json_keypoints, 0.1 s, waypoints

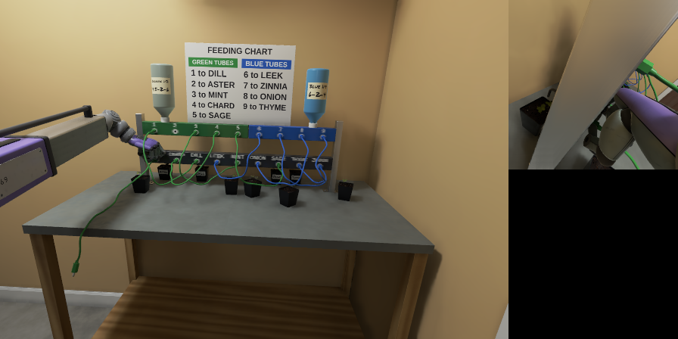R 833 260 107, 25 -6 -97, 47 -87 18, 0, tips 17 37 104, 19 58 103, 7 32 70, -8 29 64, -17 28 62. Base. Camera 28 -548 402, 88 39 -28, 42 -91 3
{"arm": {"points": [802.3, 267.4, 222.7, 828.0, 268.8, 105.1, 837.4, 251.4, 108.6], "thumb": [17.2, 37.0, 104.5], "index": [19.0, 57.8, 103.1], "middle": [6.9, 32.2, 69.8], "ring": [-7.6, 29.3, 64.2], "little": [-17.1, 28.5, 62.5]}, "base": [0.0, 0.0, 0.000]}

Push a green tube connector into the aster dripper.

{"arm": {"points": [800.6, 267.0, 223.3, 825.8, 268.2, 105.5, 835.3, 251.0, 109.1], "thumb": [17.2, 35.7, 104.6], "index": [19.0, 58.8, 103.1], "middle": [6.8, 32.2, 69.8], "ring": [-6.7, 29.3, 64.2], "little": [-17.1, 28.5, 63.5]}, "base": [0.2, 0.5, 0.000]}
